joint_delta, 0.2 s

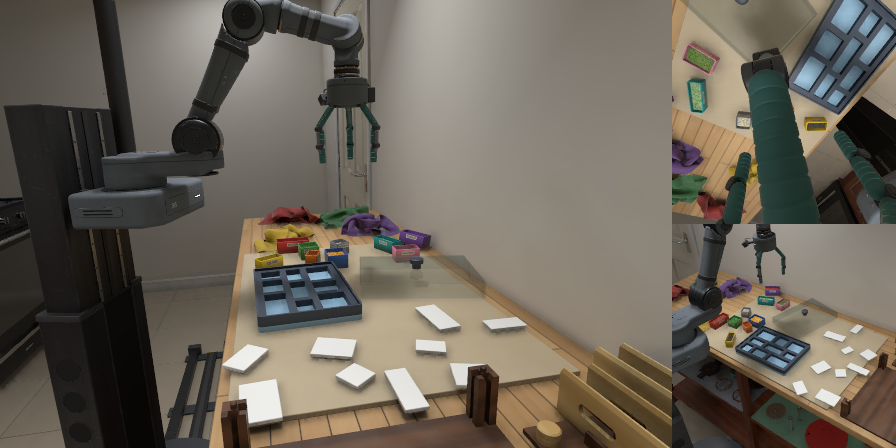R joints -8 -6 19 87 -26 89 -11, 563 113 314, 0 0 -100, 0 -100 0, 128. Torso joints 870. Base. Camera 624 -929 396, -9 97 -23, 100 9 -3

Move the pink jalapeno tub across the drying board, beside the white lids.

R500500498503502497500500 B505484552
